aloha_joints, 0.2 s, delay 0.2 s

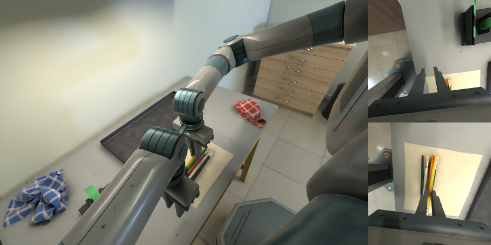R joints 67 1 -95 100 -113 95 12, 432 93 837, -1 -11 -99, 100 -2 -1, 12. L joints 53 65 -80 141 61 -87 -16, 359 299 872, 1 0 -100, 100 -2 1, 28. Torso joints 774. Base. Camera 194 431 1378, 48 -56 -67, -79 -61 -5
[0.917, 1.133, -1.393, 2.459, 1.066, -1.515, -0.271, 0.22, 1.164, 0.023, -1.666, 1.752, -1.964, 1.652, 0.202, 0.09, 0.774, 0.000, 0.000, 0.000]

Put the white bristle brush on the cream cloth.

[0.904, 1.189, -1.390, 2.464, 1.068, -1.479, -0.314, 0.23, 1.143, 0.015, -1.685, 1.726, -1.994, 1.627, 0.194, 0.06, 0.774, 0.000, 0.000, 0.000]
